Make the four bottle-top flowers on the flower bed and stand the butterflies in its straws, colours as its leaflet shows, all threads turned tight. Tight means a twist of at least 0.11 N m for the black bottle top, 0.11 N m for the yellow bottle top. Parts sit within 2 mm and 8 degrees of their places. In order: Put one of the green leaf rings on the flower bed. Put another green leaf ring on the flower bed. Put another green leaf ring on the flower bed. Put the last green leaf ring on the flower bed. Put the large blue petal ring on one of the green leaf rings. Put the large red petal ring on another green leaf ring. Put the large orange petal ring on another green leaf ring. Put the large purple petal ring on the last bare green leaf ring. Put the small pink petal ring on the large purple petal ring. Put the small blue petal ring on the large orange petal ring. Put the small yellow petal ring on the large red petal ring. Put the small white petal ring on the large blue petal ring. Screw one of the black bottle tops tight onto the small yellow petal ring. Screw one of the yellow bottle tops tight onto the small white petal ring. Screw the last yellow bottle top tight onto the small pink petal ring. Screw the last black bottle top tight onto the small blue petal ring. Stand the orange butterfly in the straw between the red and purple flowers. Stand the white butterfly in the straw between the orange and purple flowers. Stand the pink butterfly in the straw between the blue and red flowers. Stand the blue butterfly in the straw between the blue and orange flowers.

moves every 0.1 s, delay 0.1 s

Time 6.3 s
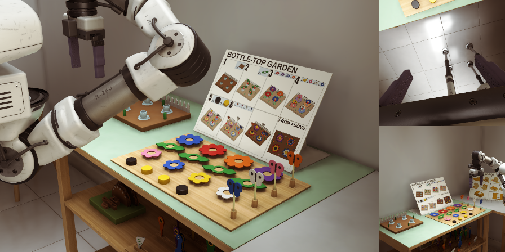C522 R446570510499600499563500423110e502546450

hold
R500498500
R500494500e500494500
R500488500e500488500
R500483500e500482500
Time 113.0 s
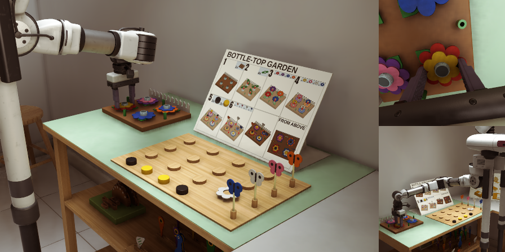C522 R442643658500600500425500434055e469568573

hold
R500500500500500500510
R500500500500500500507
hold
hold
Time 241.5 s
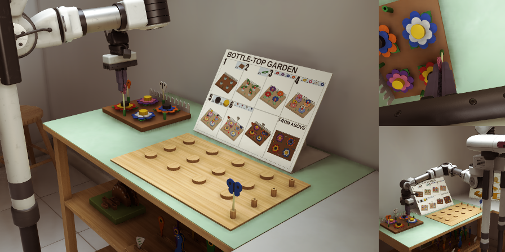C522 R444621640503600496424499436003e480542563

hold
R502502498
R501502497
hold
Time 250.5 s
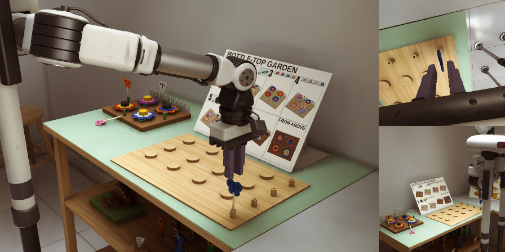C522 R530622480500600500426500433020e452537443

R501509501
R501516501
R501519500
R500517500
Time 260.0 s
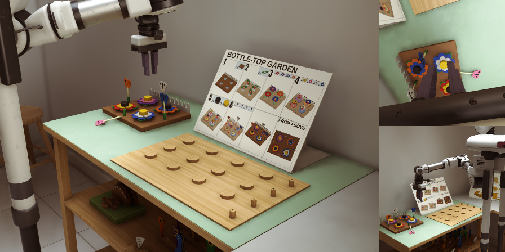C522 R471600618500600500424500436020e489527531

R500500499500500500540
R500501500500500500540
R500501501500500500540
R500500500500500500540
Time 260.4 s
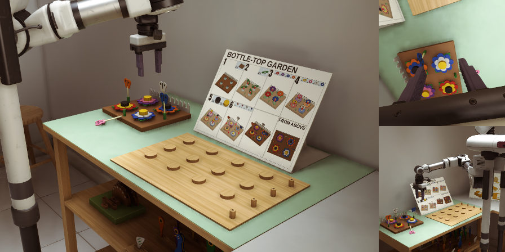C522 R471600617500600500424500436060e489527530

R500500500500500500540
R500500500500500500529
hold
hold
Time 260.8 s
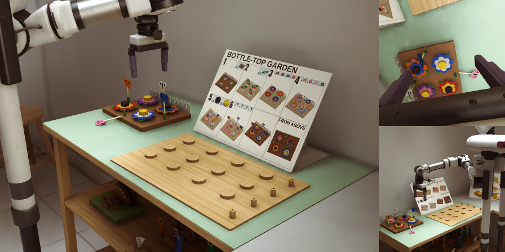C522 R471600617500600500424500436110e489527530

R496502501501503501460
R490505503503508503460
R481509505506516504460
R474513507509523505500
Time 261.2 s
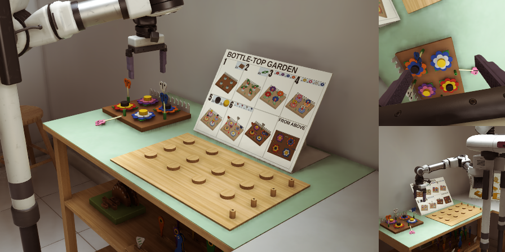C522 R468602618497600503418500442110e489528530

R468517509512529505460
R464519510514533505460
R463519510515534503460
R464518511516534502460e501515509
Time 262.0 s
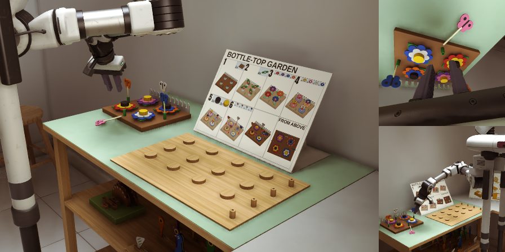C522 R438617626516590540406500535019e490541537

R468517508514535491500
R468517507512536490500e459528578
R468517506510535489500e444513582
R470517504508534488500e436503576
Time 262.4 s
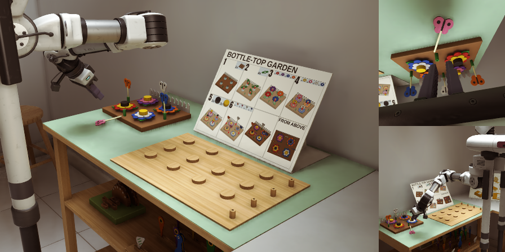C522 R424625629548578539437500578016e478555565

R480519504506529489500e440501558
R492521505505523491500e454499538
R509524506503515494500e473497520
R520526507501508497500
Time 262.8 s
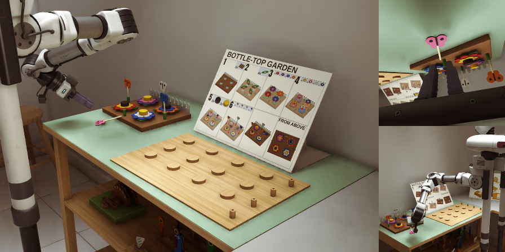C522 R417634631572566522472500596016e454556591

R521521506
R515514504
R508506502
hold
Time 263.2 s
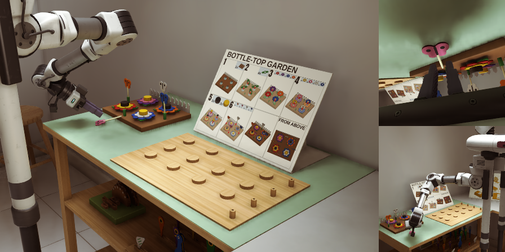C522 R425642633574565518476500597016e453558591

hold
R504503499500500500504
R508506499
R511508500500501500500
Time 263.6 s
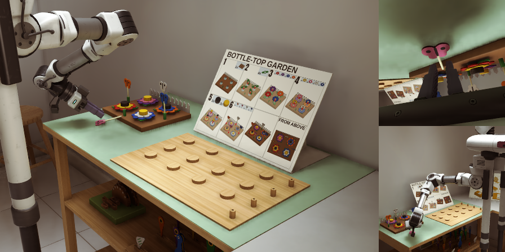C522 R426643633574565518476500597016e453558591

R513509500
R512509501
R509507502
R507506502
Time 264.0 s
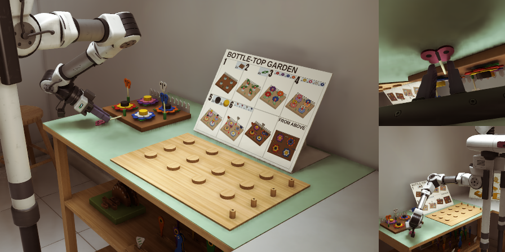C522 R431647634574565518477500597020e455559589

R506506501
R504504501
R502501501500500499480
hold
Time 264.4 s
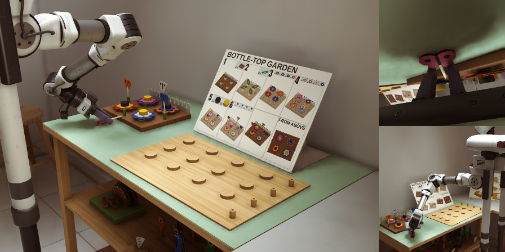C522 R433649634574565518477500597020e456560588

R501500500500500500500
hold
hold
hold
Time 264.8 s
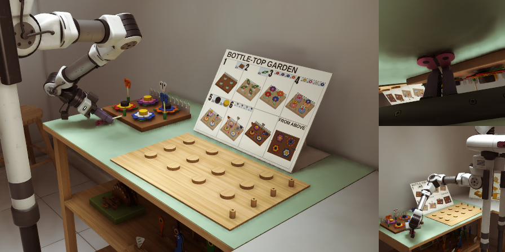C522 R434649634575564517477500597004e456560589

hold
R499496500
R499492500
R499490500
R499489499499500500500
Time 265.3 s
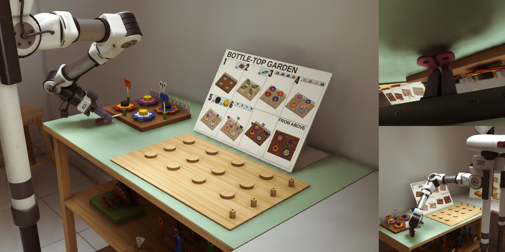C522 R434647634574564518477500597004e456559588

R499488499497497499500
R500488500494493498500
R500487500489489497500
R500487500484484496500
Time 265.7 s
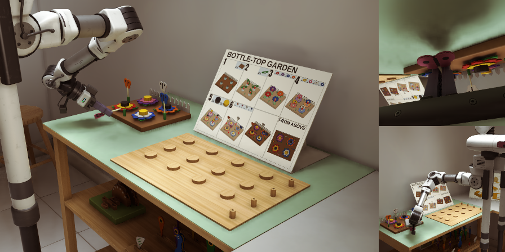C522 R433641634574564519470507595004e457555588

R501487501480479494500
R502487502477475493500
R503487501475473492500
R503487501474472491500
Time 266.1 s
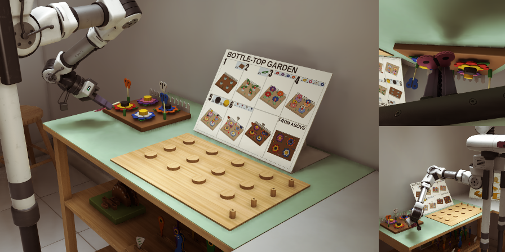C522 R434636634573564524443538573004e456544589

R503488502473472490500
R504489502473472489500
R505490502474472489500e502483495
R506491501474472488500e510492491
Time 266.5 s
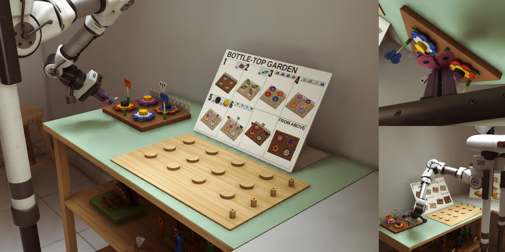C522 R436631635571564529430568523004e454532590

R506492501475472488500e512498490
R506493502475472487500e512496490
R506494503475472486500e511497491
R507494503475472486500e513499489
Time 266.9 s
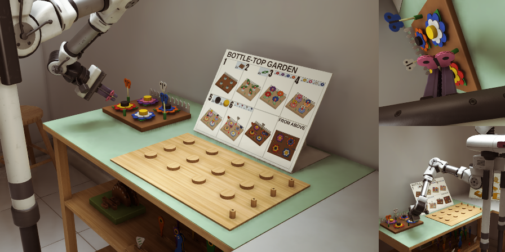C522 R438627636569563535446577467004e458530586

R506496503475472486500e509497491
R506497503475472485500e509496491
R506498503476471484500e506496493
R506499503476472484500e506495493
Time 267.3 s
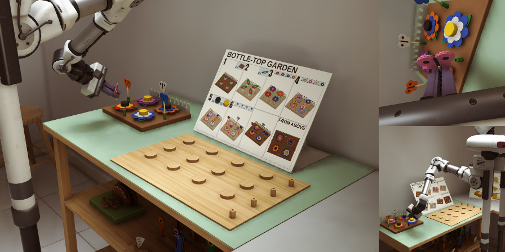C522 R441625637566563541485564425004e462529582

R505500503476472484500e505498494
R505500503477472484500e508501492
R505501503478474484500e506499494
R504502503480476484500e502498497
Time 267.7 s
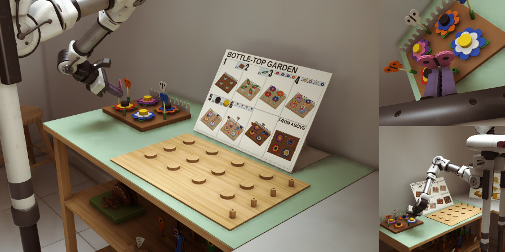C522 R443625638562563547533532411004e465528579

R504502504484479487500e503500496
R504502503487484490500e505503495
R503502502491489493500e506506495
R502503502495493495500e505507497
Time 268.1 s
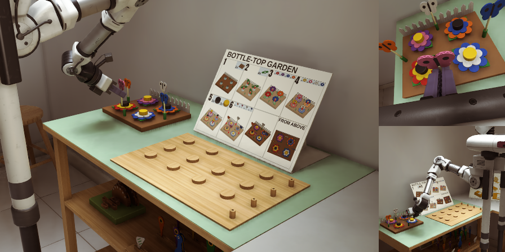C522 R445626640560563550561504421004e467528577

hold
hold
hold
R501500500
R502502500
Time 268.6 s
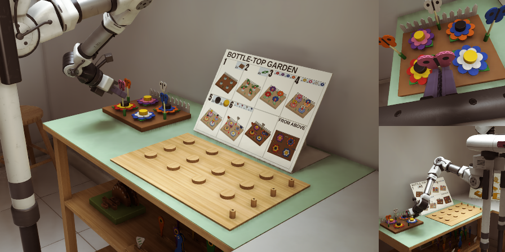C522 R445627640560562551564501424004e468529576

R503504501
R502505501499500500500
R501504500
R500504500
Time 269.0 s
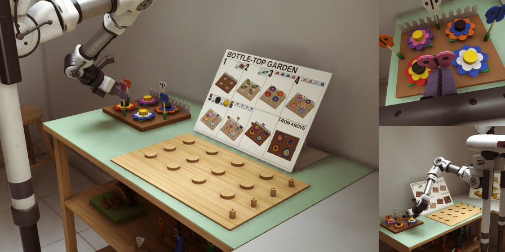C522 R446629641560563550564500424004e468530576

R500504500
R500504500
R500503500
R500502500
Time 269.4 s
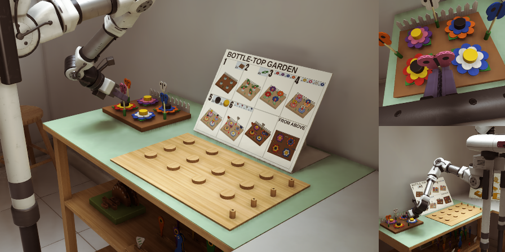C522 R446630641560563550564500423004e468531577

R500502500
R500503500
R500504500
R500504500
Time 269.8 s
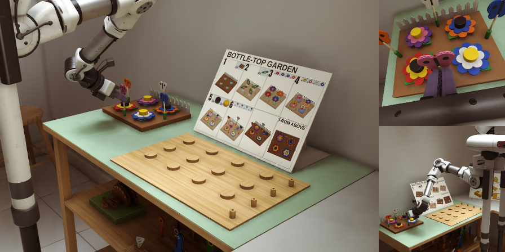C522 R446631641560563550565500424004e468532577

R500504500
R500504500
R500505500
R500506500
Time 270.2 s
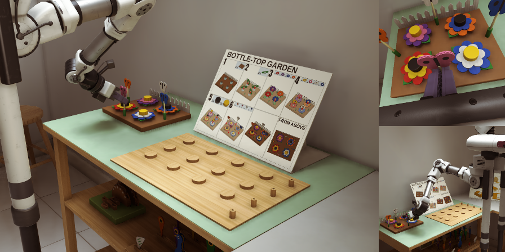C522 R446633641560563550564500424004e468534577

R500506500
R500505500
R500504500
R500504500
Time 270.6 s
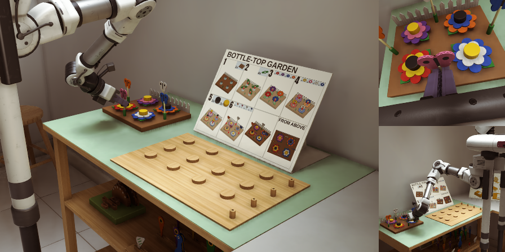C522 R446635641560563550564500424004e468536578

R500504500
R500503500
hold
R500500500
hold
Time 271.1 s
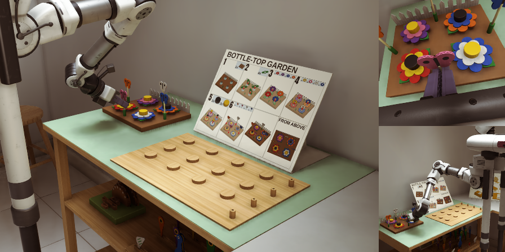C522 R446636641560562550564500423004e467537578

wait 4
R500500500500500500512
hold
hold
hold
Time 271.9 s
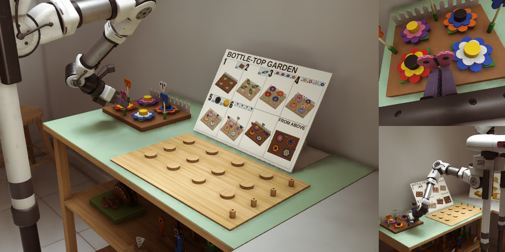C522 R446636641560563550564500424004e468536578

hold
hold
hold
R498499498
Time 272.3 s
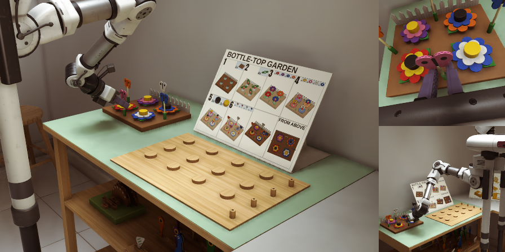C522 R446636641560563550564500424016e468536578

R494496495
R488491491
R482486486
R480482484499500501500
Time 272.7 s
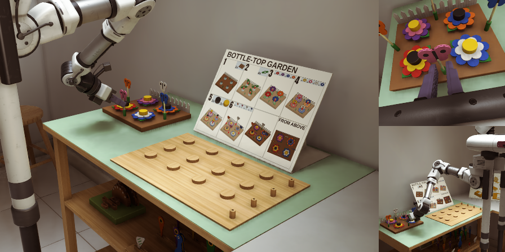C522 R442634638559563550565500424016e467535578

R480480484498500503500
R480474484494500507500
R480465483490500512500e511471477
R480461483488500514500e520481468
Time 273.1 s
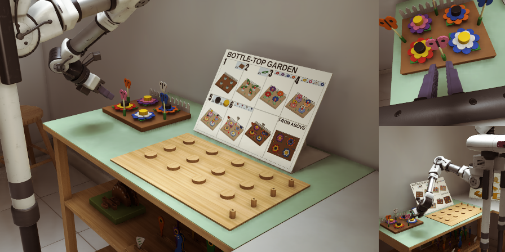C522 R433623631554570546565500424016e467528577

R482463485488500514540e518486469
R487472489490500511540e511490478
R491481494494500507540e508497486
R495490497497500504540e506503492
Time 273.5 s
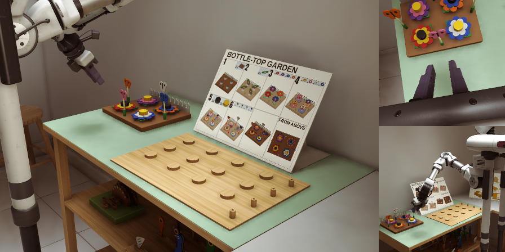C522 R427608625540585534565500424033e474521565

R499497499499500502540
R500500500500500500540
R500501500500500500540
R500500500500500500540
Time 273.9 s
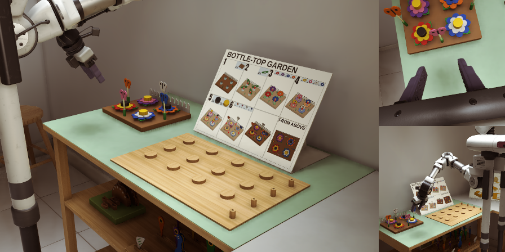C522 R426607624538586533565500424059e475521562

R500500500500500500540
R500500500500500500529
hold
hold
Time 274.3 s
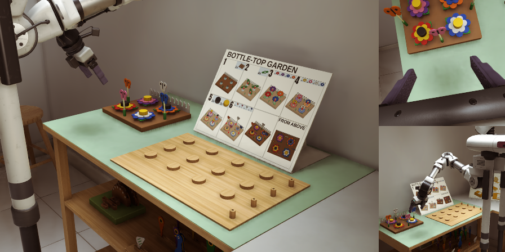C522 R426607624538586533565500424098e475521562

hold
hold
hold
hold
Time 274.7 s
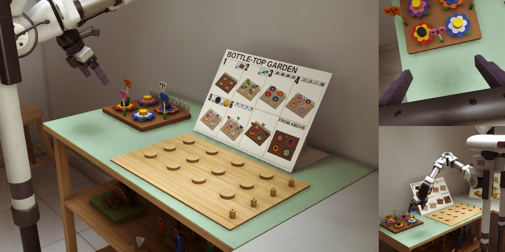C522 R426607624538586533565500424110e476521562

hold
hold
hold
hold
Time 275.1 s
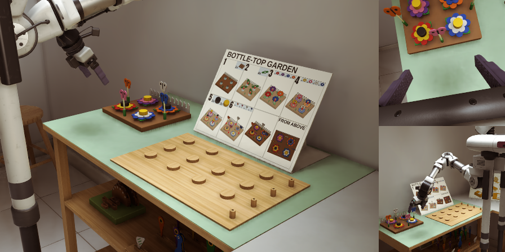C522 R426607624538586533565500424110e476521562

done
